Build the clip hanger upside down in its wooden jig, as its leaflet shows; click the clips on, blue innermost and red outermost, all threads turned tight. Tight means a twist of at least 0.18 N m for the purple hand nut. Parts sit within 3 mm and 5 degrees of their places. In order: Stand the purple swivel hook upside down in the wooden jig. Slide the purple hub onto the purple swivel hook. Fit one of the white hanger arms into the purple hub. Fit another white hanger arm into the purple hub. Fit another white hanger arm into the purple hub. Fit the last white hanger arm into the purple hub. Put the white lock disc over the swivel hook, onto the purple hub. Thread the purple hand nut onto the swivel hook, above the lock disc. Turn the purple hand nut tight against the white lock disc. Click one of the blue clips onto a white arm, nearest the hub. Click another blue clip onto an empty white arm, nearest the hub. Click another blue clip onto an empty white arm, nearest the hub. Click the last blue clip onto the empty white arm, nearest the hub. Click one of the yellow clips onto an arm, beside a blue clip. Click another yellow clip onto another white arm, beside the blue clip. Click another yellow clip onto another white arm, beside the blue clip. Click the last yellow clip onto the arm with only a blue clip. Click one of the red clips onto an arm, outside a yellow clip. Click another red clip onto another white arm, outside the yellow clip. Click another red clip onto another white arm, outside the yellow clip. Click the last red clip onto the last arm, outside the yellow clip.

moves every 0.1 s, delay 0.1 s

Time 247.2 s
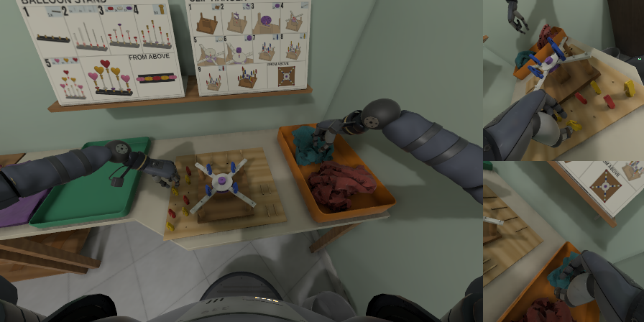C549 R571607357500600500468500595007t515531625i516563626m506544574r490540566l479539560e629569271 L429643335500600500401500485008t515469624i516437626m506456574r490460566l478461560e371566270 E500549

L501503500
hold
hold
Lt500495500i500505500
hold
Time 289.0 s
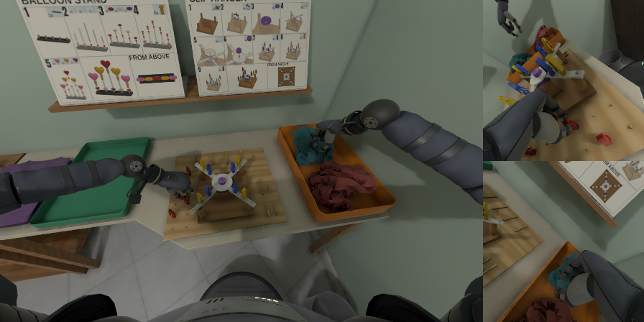C549 R571607357500600500468500595007t515531625i516563626m506544574r490540566l479539560e629569271 L443646325500600500402500483001t515466625i516443627m506457574r490460566l479461559e371564271 E500549

Lt501487495i502513494m500500497r500500497l500500497
Lt501485495i502513495m500500497
L500495500i502513495m500500497r500500497l501499497
L500486500m500500497r500500497
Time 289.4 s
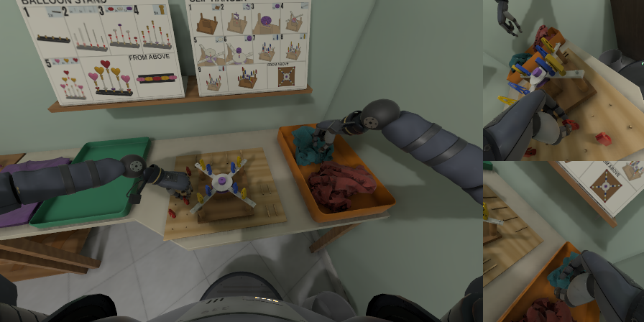C549 R571607357500600500468500595007t515531625i516563626m506544574r490540566l479539560e629569271 L443646325500600500402500483000t515465624i516444625m506456571r490460563l479461557e371564271 E500549

L500474500m500500497l501499498
L500461500t502486495m500500497r500500497l500500498
L500451500
L501447500m500500497r500499497l500500498e495482492
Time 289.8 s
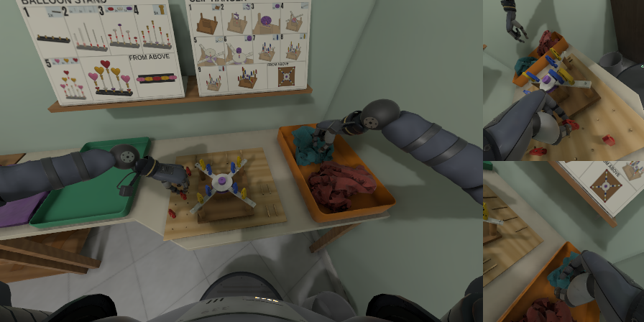C549 R571607357500600500468500595007t515531625i516563626m506544574r490540566l479539560e629569271 L443633325500600500402500483000t515465624i516444625m506456568r490460560l479460554e370560268 E500549

Re500500500 L503446499500501500500e497481494
L507445499500502500500t502487496m500500497l500499498
L516450497499505500500
L529457494499510500500m500499498r499499499l500499499
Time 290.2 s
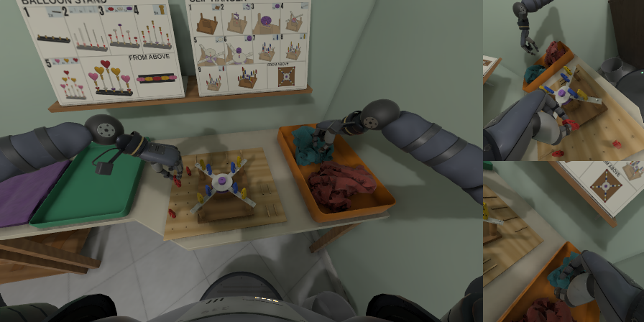C549 R571607357500600500468500595007t515531625i516563626m506544574r490540566l479539560e629569271 L445609325500600501401500485000t515465624i516444625m507456564r490459557l479459552e368553265 E500549

L541470493500514500500
L549484491500516501500e524488538
L554495490500518500500r500498499l500499500e530490542
L555502490500518500500e533496542
